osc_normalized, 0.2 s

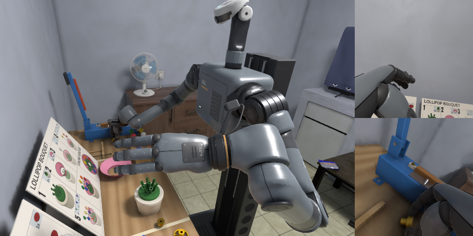R 492 -391 800, 16 3 -99, 24 -97 1, 7, tips 16 29 123, 25 63 124, 6 44 72, -13 40 64. L 442 318 1175, 44 -73 -52, -89 -30 -33, 96, tips 17 13 122, 29 -106 123, 6 -107 125, -18 -107 121. Base. Camera 506 667 1415, -31 -85 -42, -95 32 5

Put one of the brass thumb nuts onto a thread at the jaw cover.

[0.000, 0.000, 0.014, 0.000, 0.000, 0.000, 1.00, 0.001, 0.007, -0.001, 0.000, -0.007, 0.000, 0.000, 0.000, -0.016, 0.000, 0.000, -0.017, 0.000, 0.000, 0.000, 0.000, 0.000, 0.000, -1.00, 0.000, 0.000, 0.000, 0.000, 0.000, 0.000, 0.000, 0.000, 0.000, 0.000, 0.000, 0.000, 0.000, 0.000, 0.000]
